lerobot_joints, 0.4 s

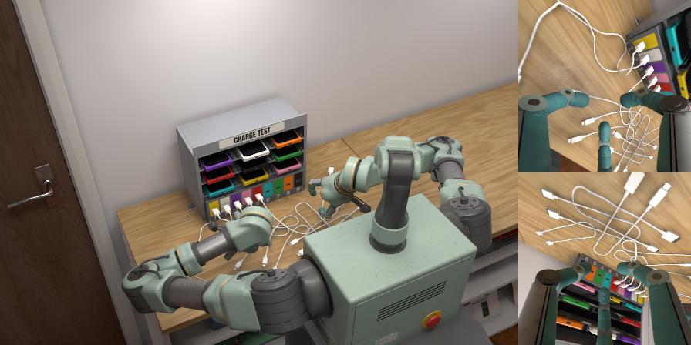R joints 70 36 -77 139 90 -129 44, 458 -121 127, 57 6 -82, -8 100 2, 44, tips 0 -30 147, 26 15 147, -26 15 147. L joints 59 38 -73 139 78 -126 -53, 455 129 85, 58 -7 -81, 81 -4 58, 48, tips 0 32 132, 28 -16 133, -27 -16 132. Torso joints 392. Base. Camera -544 495 1253, 69 -30 -66, -42 -91 -3
{"right_j1.pos": 69.9, "right_j2.pos": 36.1, "right_j3.pos": -76.7, "right_j4.pos": 139.0, "right_j5.pos": 90.1, "right_j6.pos": -128.9, "right_j7.pos": 43.8, "right_grip.pos": 31, "right_thumb_x.pos": 0.0, "right_thumb_y.pos": -30.1, "right_thumb_z.pos": 146.8, "right_index_x.pos": 25.8, "right_index_y.pos": 14.6, "right_index_z.pos": 146.6, "right_middle_x.pos": -26.0, "right_middle_y.pos": 14.6, "right_middle_z.pos": 146.7, "left_j1.pos": 58.5, "left_j2.pos": 37.7, "left_j3.pos": -73.4, "left_j4.pos": 138.6, "left_j5.pos": 78.5, "left_j6.pos": -126.4, "left_j7.pos": -53.2, "left_grip.pos": 34, "left_thumb_x.pos": 0.0, "left_thumb_y.pos": 32.0, "left_thumb_z.pos": 132.3, "left_index_x.pos": 27.6, "left_index_y.pos": -15.9, "left_index_z.pos": 132.6, "left_middle_x.pos": -27.3, "left_middle_y.pos": -15.8, "left_middle_z.pos": 132.3, "t1.pos": 392.2, "forward.pos": 0.0, "left.pos": 0.0, "turn_left.pos": 0.0}

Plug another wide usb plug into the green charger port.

{"right_j1.pos": 77.2, "right_j2.pos": 38.6, "right_j3.pos": -80.4, "right_j4.pos": 137.3, "right_j5.pos": 107.1, "right_j6.pos": -122.7, "right_j7.pos": 80.6, "right_grip.pos": 31, "right_thumb_x.pos": 0.0, "right_thumb_y.pos": -30.4, "right_thumb_z.pos": 146.8, "right_index_x.pos": 26.2, "right_index_y.pos": 14.8, "right_index_z.pos": 147.1, "right_middle_x.pos": -26.5, "right_middle_y.pos": 15.1, "right_middle_z.pos": 147.2, "left_j1.pos": 51.6, "left_j2.pos": 26.0, "left_j3.pos": -85.3, "left_j4.pos": 137.8, "left_j5.pos": 37.2, "left_j6.pos": -131.5, "left_j7.pos": -51.6, "left_grip.pos": 33, "left_thumb_x.pos": 0.0, "left_thumb_y.pos": 32.1, "left_thumb_z.pos": 132.2, "left_index_x.pos": 27.2, "left_index_y.pos": -16.1, "left_index_z.pos": 132.9, "left_middle_x.pos": -27.3, "left_middle_y.pos": -15.9, "left_middle_z.pos": 132.2, "t1.pos": 392.2, "forward.pos": 0.0, "left.pos": 0.0, "turn_left.pos": 0.0}
